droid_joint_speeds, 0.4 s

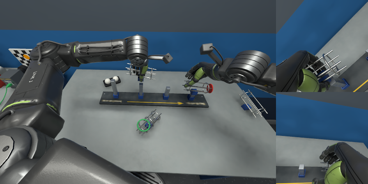R joints 95 38 -88 110 -116 61 -93, 519 -28 1051, 0 43 -90, 100 1 1, 50, tips 15 14 124, 21 80 126, 4 79 125, -12 80 121, -28 82 109. L joints 91 46 -82 117 57 -95 80, 489 184 1023, -2 5 -100, -97 -23 1, 24, tips 15 -26 124, 21 -64 126, 4 -64 126, -13 -58 121, -28 -60 109. Torso joints 419. Base. Camera 95 32 1385, 60 27 -75, 40 -91 0

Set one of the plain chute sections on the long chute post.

[0.00, 0.00, 0.00, 0.00, 0.00, 0.00, 0.00, 0.47, 0.000, 0.000, 0.000, 0.000, 0.000, 0.000, 0.000, 0.000, 0.000, 0.000, 0.000, 0.000, 0.000, 0.000, 0.000, -0.08, -0.05, -0.04, 0.01, -0.10, -0.05, 0.19, 0.91, 0.000, 0.000, 0.000, 0.000, 0.000, 0.000, 0.000, 0.000, 0.000, 0.000, 0.000, 0.000, 0.000, 0.000, 0.000, 0.000, 0.000, 0.000, 0.000]
